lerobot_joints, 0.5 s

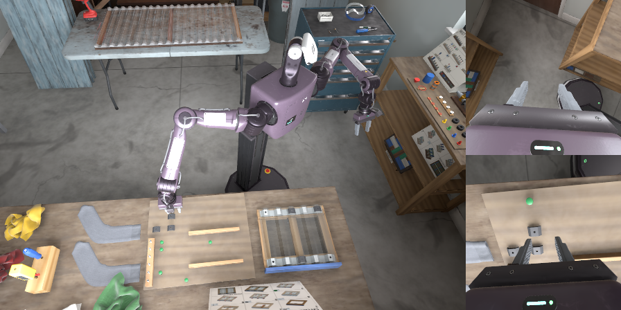R joints 73 131 -116 84 -52 15 -99, -3 -678 88, 0 0 -100, 58 81 0, 47. L joints 89 110 -94 132 -63 -5 91, 355 386 205, 36 -12 -93, -34 -94 -1, 62. Torso joints 790. Base. Camera 612 -854 1404, -42 39 -82, 67 75 2
{"right_j1.pos": 73.0, "right_j2.pos": 130.9, "right_j3.pos": -116.2, "right_j4.pos": 84.5, "right_j5.pos": -51.9, "right_j6.pos": 14.6, "right_j7.pos": -98.6, "right_grip.pos": 43, "left_j1.pos": 88.6, "left_j2.pos": 110.1, "left_j3.pos": -94.4, "left_j4.pos": 132.1, "left_j5.pos": -63.5, "left_j6.pos": -4.6, "left_j7.pos": 90.6, "left_grip.pos": 56, "t1.pos": 790.2, "forward.pos": 0.0, "left.pos": 0.0, "turn_left.pos": 0.0}

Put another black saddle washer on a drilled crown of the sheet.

{"right_j1.pos": 78.3, "right_j2.pos": 125.7, "right_j3.pos": -126.2, "right_j4.pos": 74.9, "right_j5.pos": -46.6, "right_j6.pos": 17.3, "right_j7.pos": -100.7, "right_grip.pos": 43, "left_j1.pos": 88.6, "left_j2.pos": 110.1, "left_j3.pos": -94.3, "left_j4.pos": 132.2, "left_j5.pos": -63.6, "left_j6.pos": -4.6, "left_j7.pos": 90.6, "left_grip.pos": 56, "t1.pos": 789.6, "forward.pos": 0.0, "left.pos": 0.0, "turn_left.pos": 0.0}
